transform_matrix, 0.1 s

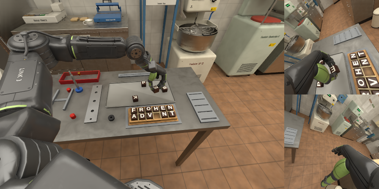R 391 -412 348, 0 0 -100, 100 0 0, 96, tips 15 -12 123, 21 106 124, 4 106 125, -13 107 122, -28 104 102. L 501 163 98, -10 -2 -100, -79 61 7, 24, tips 15 -27 124, 24 -66 125, 7 -65 125, -10 -43 57, -22 -41 52. Base. Head 27 47. Camera 93 35 489, 61 31 -73, 45 -89 0
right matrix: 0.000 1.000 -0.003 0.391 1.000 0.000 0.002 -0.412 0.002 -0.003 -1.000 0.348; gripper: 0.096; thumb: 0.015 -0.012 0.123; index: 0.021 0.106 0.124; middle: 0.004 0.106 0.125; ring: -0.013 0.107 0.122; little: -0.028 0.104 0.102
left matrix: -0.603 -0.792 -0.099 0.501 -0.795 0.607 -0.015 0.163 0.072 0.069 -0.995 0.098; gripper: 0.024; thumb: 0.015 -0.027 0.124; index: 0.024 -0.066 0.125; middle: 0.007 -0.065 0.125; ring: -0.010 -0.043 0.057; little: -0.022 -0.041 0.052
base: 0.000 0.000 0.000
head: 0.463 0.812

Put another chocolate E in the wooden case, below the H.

right matrix: 0.000 1.000 -0.001 0.391 1.000 0.000 0.001 -0.412 0.001 -0.001 -1.000 0.348
left matrix: -0.819 -0.562 -0.113 0.485 -0.567 0.823 0.018 0.155 0.083 0.079 -0.993 0.098; gripper: 0.009; thumb: 0.016 -0.035 0.123; index: 0.023 -0.063 0.125; middle: 0.006 -0.062 0.124; ring: -0.010 -0.042 0.057; little: -0.021 -0.041 0.052
